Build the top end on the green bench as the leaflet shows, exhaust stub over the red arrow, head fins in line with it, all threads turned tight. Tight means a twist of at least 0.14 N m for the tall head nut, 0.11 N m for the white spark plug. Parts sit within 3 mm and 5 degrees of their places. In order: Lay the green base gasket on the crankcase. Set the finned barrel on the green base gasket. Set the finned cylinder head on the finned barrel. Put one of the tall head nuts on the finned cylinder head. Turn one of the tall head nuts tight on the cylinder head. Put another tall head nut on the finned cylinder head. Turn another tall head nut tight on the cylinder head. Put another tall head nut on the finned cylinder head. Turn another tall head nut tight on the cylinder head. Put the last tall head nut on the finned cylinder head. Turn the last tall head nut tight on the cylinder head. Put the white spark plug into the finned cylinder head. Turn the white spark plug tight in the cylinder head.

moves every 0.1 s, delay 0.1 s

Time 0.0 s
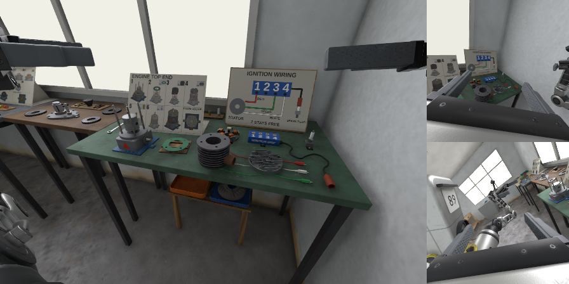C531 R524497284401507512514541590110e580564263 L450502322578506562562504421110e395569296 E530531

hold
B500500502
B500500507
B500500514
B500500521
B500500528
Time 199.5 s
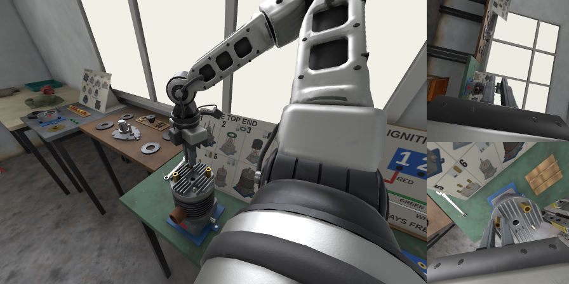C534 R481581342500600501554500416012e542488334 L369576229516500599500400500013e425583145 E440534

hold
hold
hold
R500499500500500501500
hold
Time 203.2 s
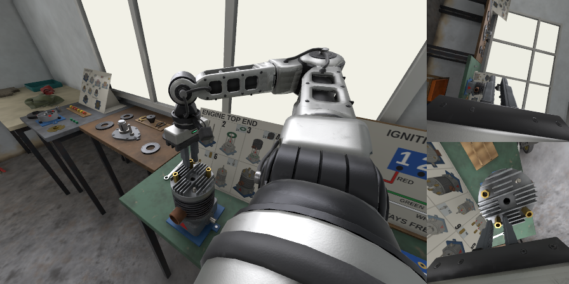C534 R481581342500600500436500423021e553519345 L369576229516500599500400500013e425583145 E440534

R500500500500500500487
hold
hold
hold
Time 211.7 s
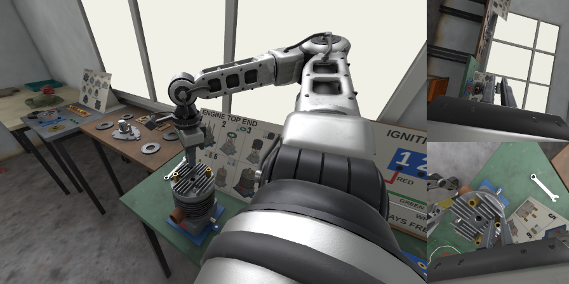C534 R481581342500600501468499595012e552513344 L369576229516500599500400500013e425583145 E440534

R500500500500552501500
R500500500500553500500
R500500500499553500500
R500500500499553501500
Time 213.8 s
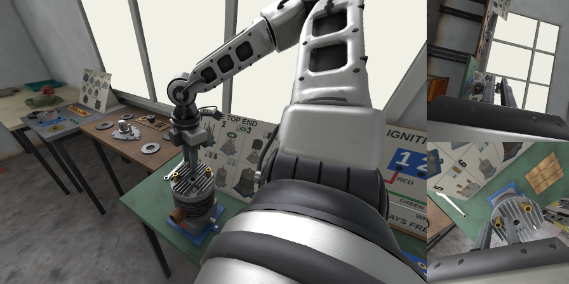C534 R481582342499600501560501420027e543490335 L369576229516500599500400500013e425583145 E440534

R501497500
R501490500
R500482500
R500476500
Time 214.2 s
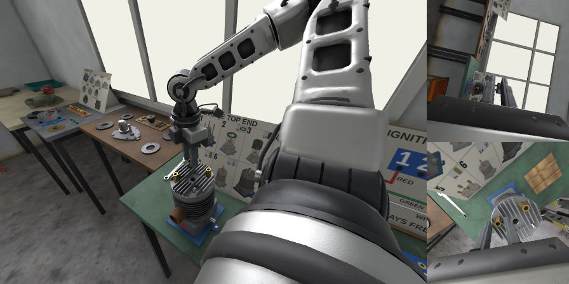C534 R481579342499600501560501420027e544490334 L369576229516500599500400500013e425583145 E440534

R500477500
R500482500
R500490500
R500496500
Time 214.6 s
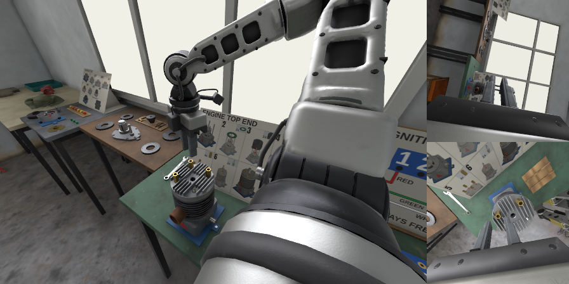C534 R481570342499600501560501420027e547487331 L369576229516500599500400500013e425583145 E440534

hold
hold
B499500499
B492500489
B479501472
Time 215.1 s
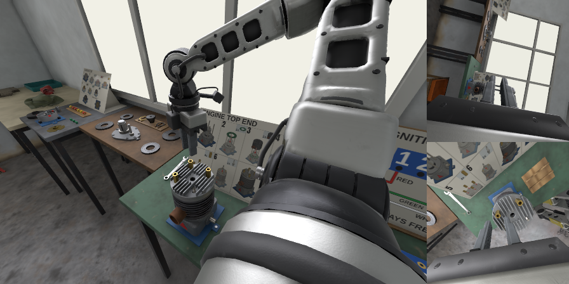C534 R481570342499600501560501420027e547487331 L369576229516500599500400500013e425583145 E440534

R503500500500500500500 L502499500 B465501455
R504499499 L503498500 B458502446
B459502447
B467501458
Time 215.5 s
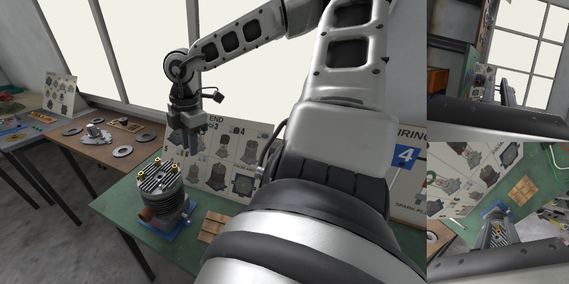C534 R481570342499600501560501420027e543487333 L368576230516500599500400500013e424583145 E440534

B481500475
hold
R497501501 L498501500
L498501499
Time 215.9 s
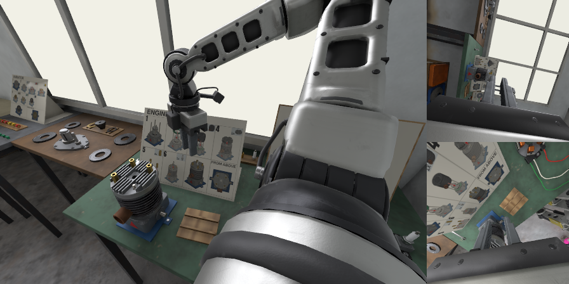C534 R481570342499600501560501420027e548487331 L369576230516500599500400500013e425583145 E440534

hold
hold
hold
R499500500
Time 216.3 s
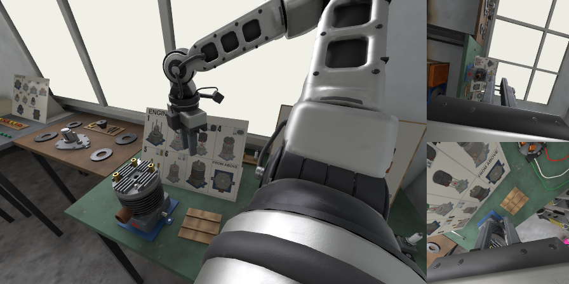C534 R481570342500600501560501420027e547487331 L369576229516500599500400500013e425583145 E440534

hold
hold
hold
R502498504503496501500
R504496510506492502500
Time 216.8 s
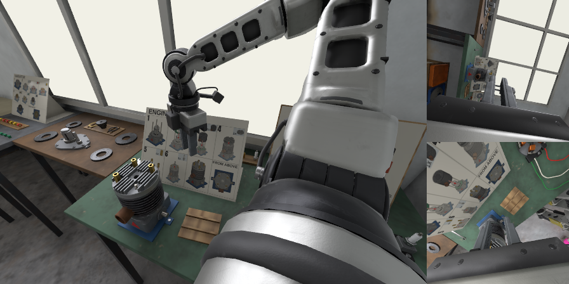C534 R481570342499600501561501420027e547487331 L369576229516500599500400500013e425583145 E440534

R507494518511486504500
R510492526515480504500
R513490531518475502500
R515489533519473500500
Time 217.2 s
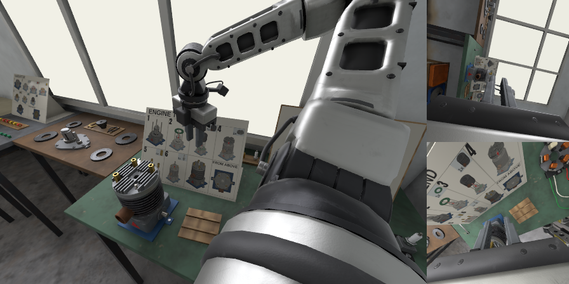C534 R485567351492598518577517439027e554488328 L369576229516500599500400500013e425583145 E440534

R517488533520473496500
R519488533519473493500
R520488531518473490500
R522488528516473487500
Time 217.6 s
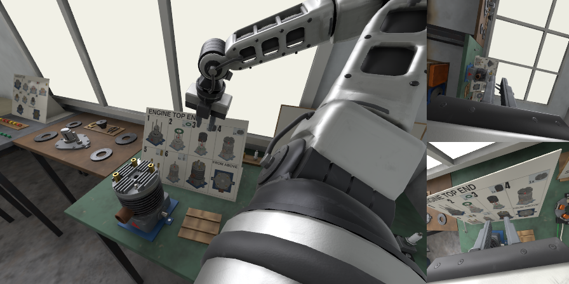C534 R492562365486591540595523481027e564490322 L369576229516500599500400500013e425583145 E440534

R524487525514474484500
R525487523512474482500e513503488
R525488522509474481500e514509492
R525489522506473480500e511507494
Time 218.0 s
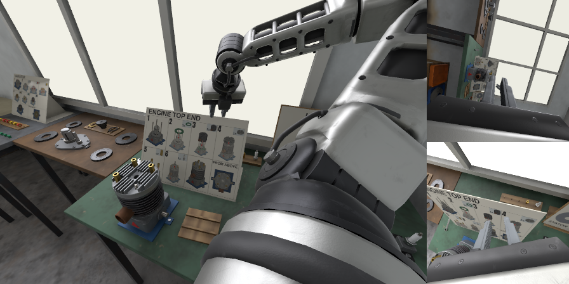C534 R503556376489585552598499522027e570490316 L369576229516500599500400500013e425583145 E440534

R525489522503473479500e506502495
R525489521501473478500e503501498
R524492520498473479500
R523495520495473480500
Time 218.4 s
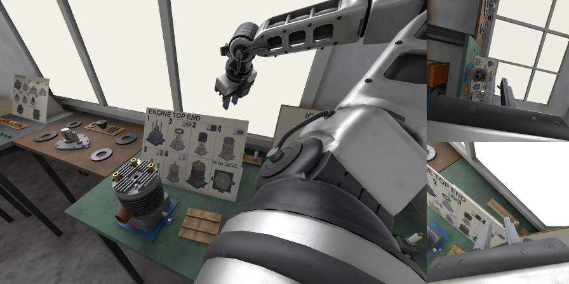C534 R513552385495586551577471557027e574493314 L369576229516500599500400500013e425583145 E440534

R523498521492473482500
R523503521490472483500
R522511520488471485500
R521519519486472487500
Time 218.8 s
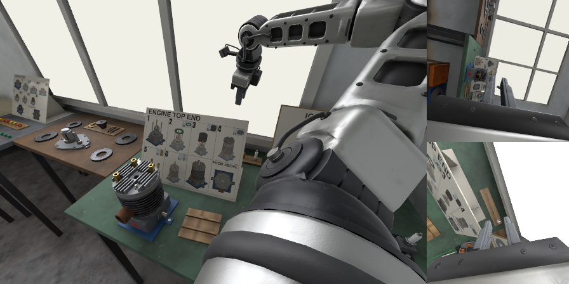C534 R523552393499592538539465585027e573496319 L369576229516500599500400500013e425583145 E440534

R519530518483473490500
R518540517482473493500
R516548515483476496500
R514551512486480498500
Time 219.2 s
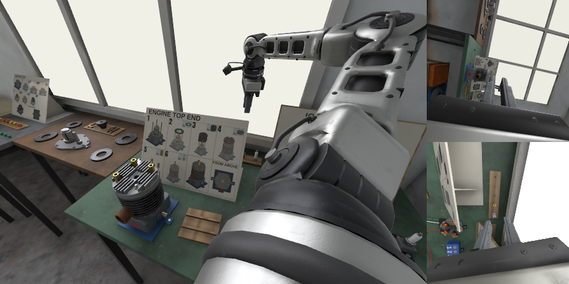C534 R531566401500599514499486599027e569506330 L369576229516500599500400500013e425583145 E440534

R509553508490486499500
R505554505494492499500
R502554502
R501553500500499500500
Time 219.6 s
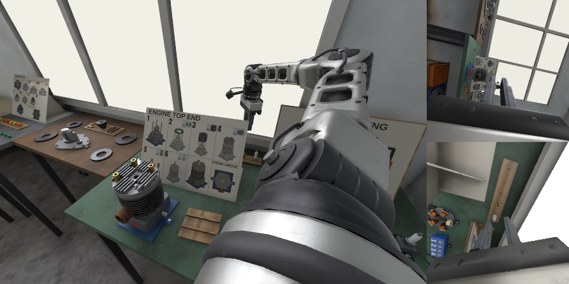C534 R535589404500600499481501598027e564519339 L369576229516500599500400500013e425583145 E440534

R500548500
R500541500
R500529500
R500518500
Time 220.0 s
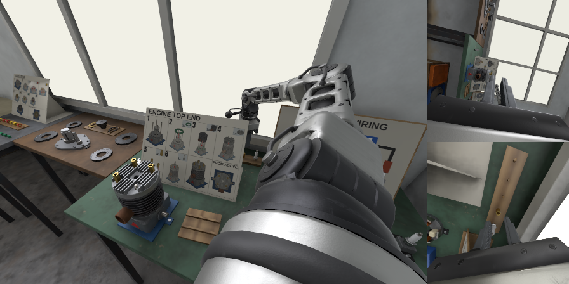C534 R535609404500600500481500598027e561526342 L369576229516500599500400500013e425583145 E440534

R500508500
hold
hold
hold
R500507500
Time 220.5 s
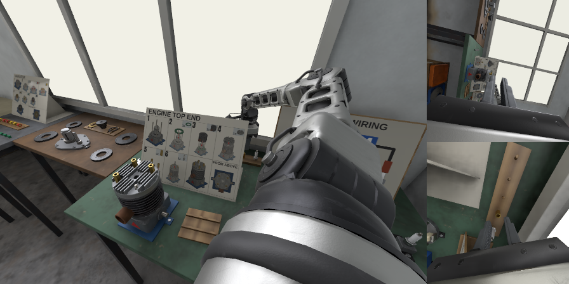C534 R535612404500600500481500598027e560528343 L369576229516500599500400500013e425583145 E440534

R499515500500501500500
R499522500
R500523501500501500500
R500520500500501500500
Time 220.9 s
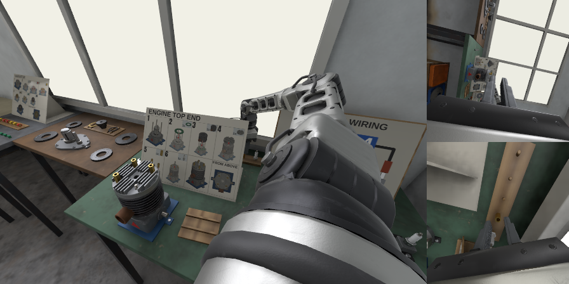C534 R535618404500600500482500598027e559531344 L369576229516500599500400500013e425583145 E440534

R500514500
R500507500
hold
hold
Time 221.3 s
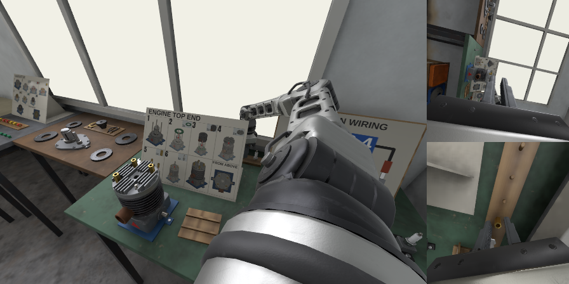C534 R535623404500600500483500598027e558535345 L369576229516500599500400500013e425583145 E440534

R500500500500500500481
hold
hold
hold
hold
R500500500500500500495
R500500500500500500504
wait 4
R500491500
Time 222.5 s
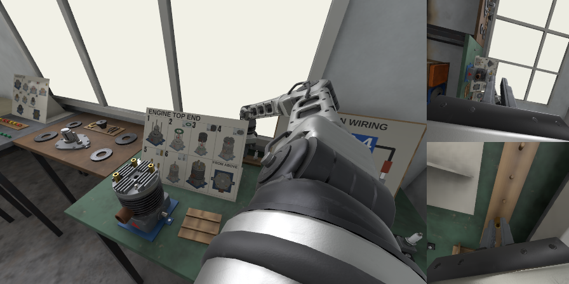C534 R535623404500600500483500598012e558535345 L369576229516500599500400500013e425583145 E440534

R500480500
R500464500
R499453500
R500445500
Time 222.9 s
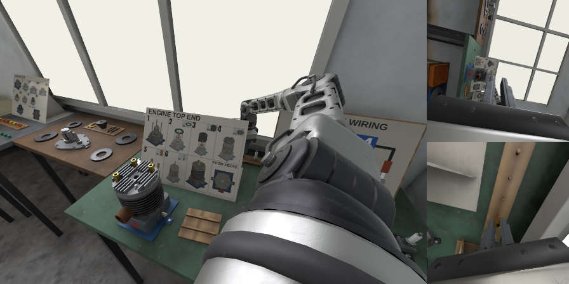C534 R535615404500600500483500599012e560530343 L369576229516500599500400500013e425583145 E440534

R500444500
R500443499500500500500
R498444498501498500500
R493445495504494500500
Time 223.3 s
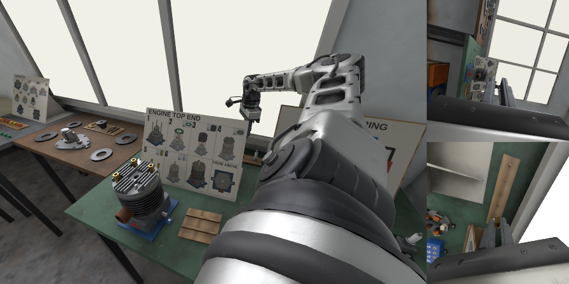C534 R535592404500600500483500598012e563520340 L369576229516500599500400500013e425583145 E440534

R488447491508490499500
R482450487512485498500
R477453483515481498500
R473457479517478497500e515481476
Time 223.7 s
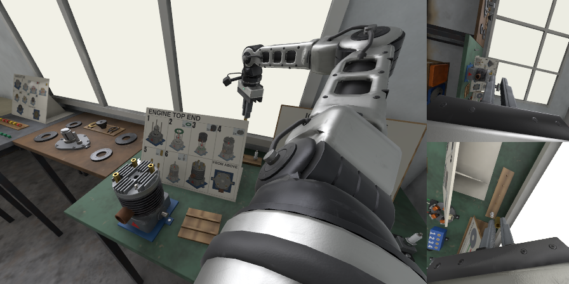C534 R530569400501599512469489594012e567509333 L369576229516500599500400500013e425583145 E440534

R470461476517475496500e513484477
R466470473516473495500e509487481
R462479471516471494500
R458489471514469493500
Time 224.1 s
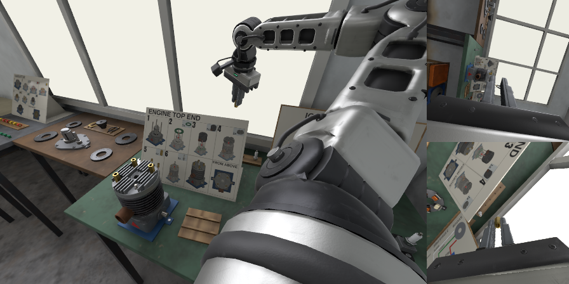C534 R517552391498593536437471572012e572501323 L369576229516500599500400500013e425583145 E440534

R456497472512469492500
R454505472510468492500
R452510472508468492500
R452512470506468491500
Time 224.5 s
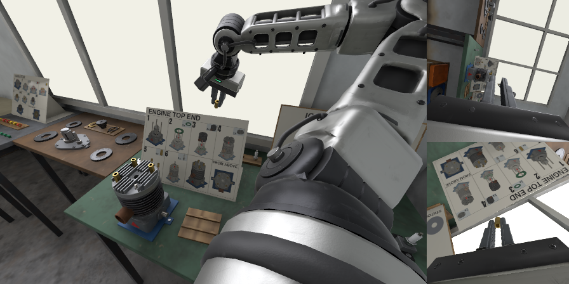C534 R499550378488585550409470530012e572500323 L369576229516500599500400500013e425583145 E440534

R452512469504468491500
R455512466501469491500
R458512464498471490500
R461512462497471489500
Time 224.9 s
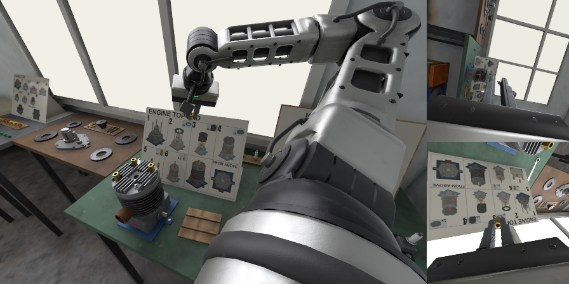C534 R478555365476585547403483483012e563504334 L369576229516500599500400500013e425583145 E440534

R463512459495471489500
R465512456493471488500
R467511455492470486500
R470511456490471484500
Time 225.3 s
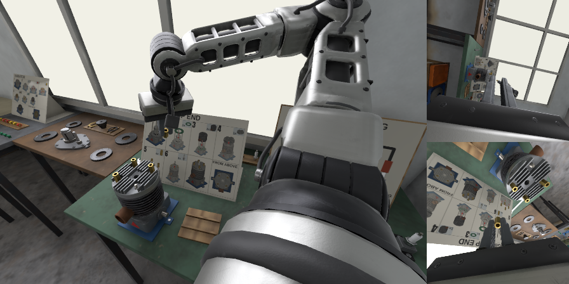C534 R463560348475592531417496445012e547497339 L369576229516500599500400500013e425583145 E440534

R474511458489472483500
R478510463489475485500
R482508469490479487500e457499501
R487508477492485490500e467507504
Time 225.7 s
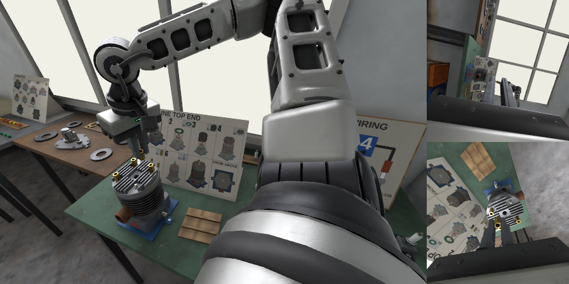C534 R451565330490599510446503416012e525490338 L369576229516500599500400500013e425583145 E440534

R492511485494490493500e477510505
R496513492497495496500
R498513497499498499500
R500510500
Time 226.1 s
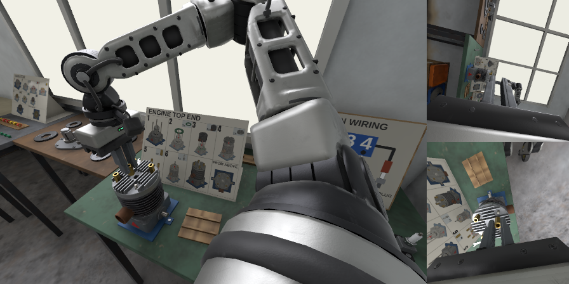C534 R447569323500600500461500408012e514492340 L369576229516500599500400500013e425583145 E440534

hold
hold
hold
hold
R500501500
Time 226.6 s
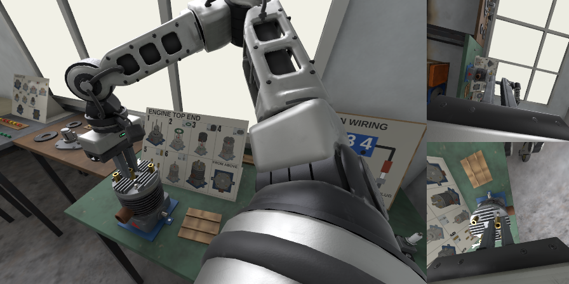C534 R447572323500600500461500408012e513493340 L369576229516500599500400500013e425583145 E440534

R500504500
R500506500
R500506500
R500506500
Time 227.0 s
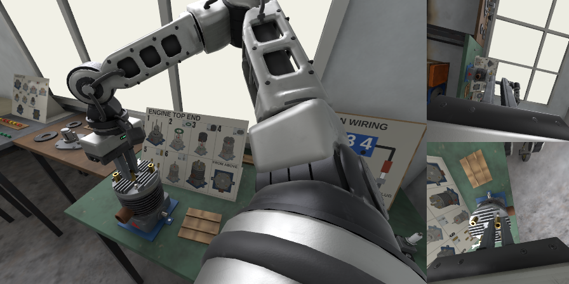C534 R447574323500600500461500408012e513494340 L369576229516500599500400500013e425583145 E440534

R500506500
R500506500
R500506500
R500506500
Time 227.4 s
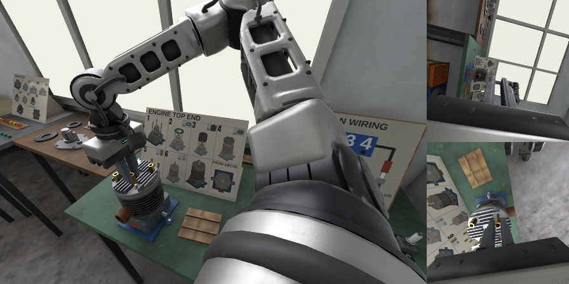C534 R447576323500600500461500408012e512494341 L369576229516500599500400500013e425583145 E440534

R500506500
R500505500
R500505500
R500506500
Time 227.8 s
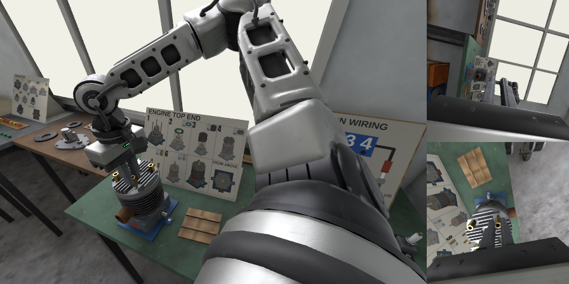C534 R447578323500600500461500408012e511495341 L369576229516500599500400500013e425583145 E440534

R500506500
R500506500
R499505500
R500500500
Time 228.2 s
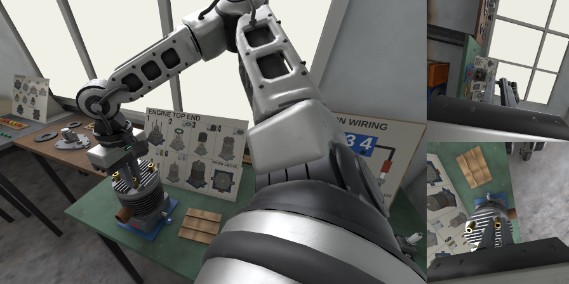C534 R447580323500600500461500408012e510496341 L369576229516500599500400500013e425583145 E440534

hold
R499500500
hold
hold
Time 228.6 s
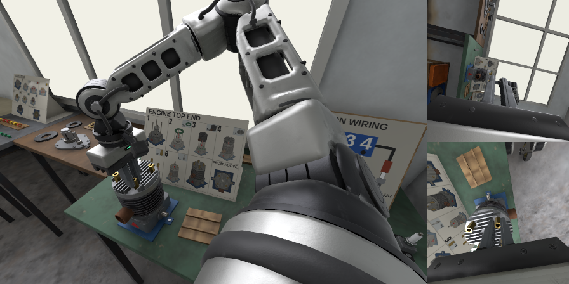C534 R447580323500600500461500408012e510496341 L369576229516500599500400500013e425583145 E440534

hold
R499500500500523500500e501503502
R499500500500545500500
R499500500500554500500e500501501
R499500500500555500500e501502502
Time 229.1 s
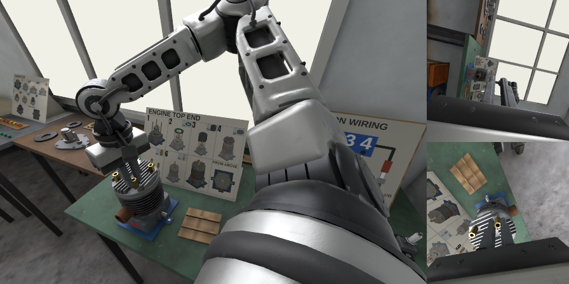C534 R447580323500600500434500425012e510495341 L369576229516500599500400500013e425583145 E440534

R499500500500555501500e501503502
R499500500500555501500e500501500
R499500500500555500500e500498499
R499500500500556500500e500501501
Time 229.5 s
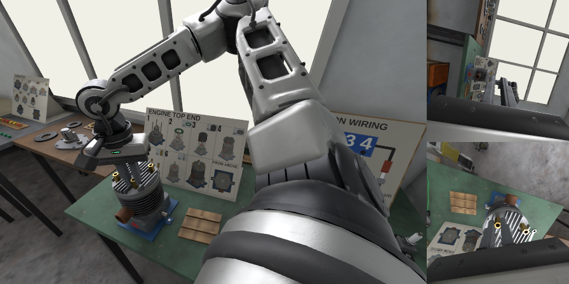C534 R447580323500600500400500495012e510496342 L369576229516500599500400500013e425583145 E440534

R499500500500556501500
R499500500500555501500e501501501
R499500500500555500500
R499500500500555501500e501500500
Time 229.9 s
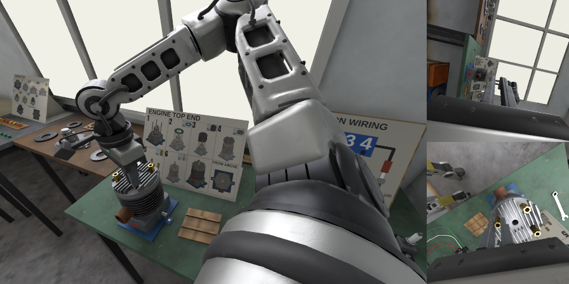C534 R447580323500600500428500569012e510496342 L369576229516500599500400500013e425583145 E440534

R499500500500555501500e501501501
R499500500500555500500e500500500
R499500500500555500500e500501501
R499500500500555501500e501501501
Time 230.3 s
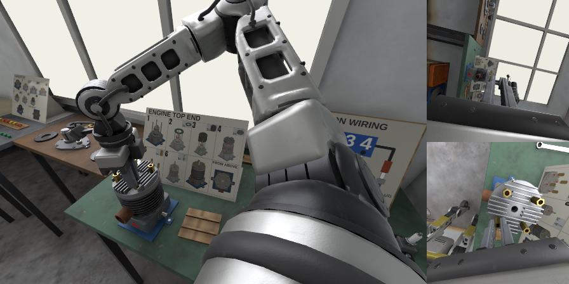C534 R447580323500600500501500600012e510496341 L369576229516500599500400500013e425583145 E440534

R499500500500555501500e501502501
R499500500500555500500
R499499500500555500500e501501501
R499499500500555501500
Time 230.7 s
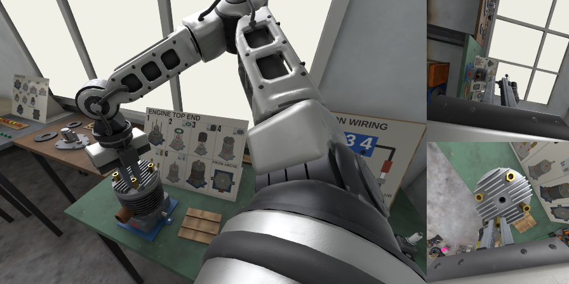C534 R447580323500600500573500569012e510496341 L369576229516500599500400500013e425583145 E440534

R499499500500555501500e501501501
R499499500500555500500e501501501
R499499500500555501500e501499500
R499499500500555501500e501500500
